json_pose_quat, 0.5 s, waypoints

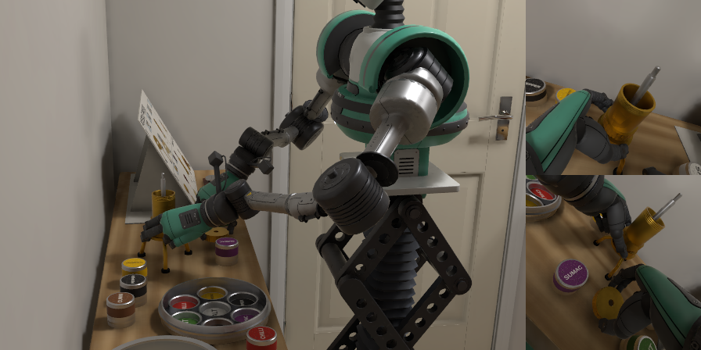R 368 -52 40, 0 -1 -100, 96 27 0, 51, tips 15 13 124, 24 79 126, 6 79 125, -10 42 57, -21 41 52. L 479 14 74, 28 -76 -58, -92 -38 5, 60, tips 15 -12 125, 24 -85 126, 6 -90 126, -10 -43 56, -22 -41 51. Base. Camera 461 1424 633, -13 -95 -30, -99 13 2
{"right": {"position": [0.368, -0.052, 0.040], "rotation": [0.001, 0.605, 0.797, -0.003], "gripper": 0.051, "thumb": [0.015, 0.013, 0.124], "index": [0.024, 0.079, 0.126], "middle": [0.006, 0.079, 0.125], "ring": [-0.010, 0.042, 0.057], "little": [-0.021, 0.041, 0.052]}, "left": {"position": [0.479, 0.014, 0.074], "rotation": [0.273, 0.744, -0.486, 0.368], "gripper": 0.060, "thumb": [0.015, -0.012, 0.125], "index": [0.024, -0.085, 0.126], "middle": [0.006, -0.090, 0.126], "ring": [-0.010, -0.043, 0.056], "little": [-0.022, -0.041, 0.051]}, "base": [0.000, 0.000, 0.000]}

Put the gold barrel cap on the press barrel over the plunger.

{"right": {"position": [0.374, -0.048, 0.109], "rotation": [0.000, 0.488, 0.873, 0.001], "gripper": 0.036, "thumb": [0.016, 0.037, 0.120], "index": [0.023, 0.067, 0.124], "middle": [0.006, 0.067, 0.122]}, "left": {"position": [0.479, 0.013, 0.073], "gripper": 0.045, "thumb": [0.016, -0.022, 0.124], "index": [0.023, -0.081, 0.126], "middle": [0.006, -0.083, 0.125], "little": [-0.021, -0.041, 0.051]}}
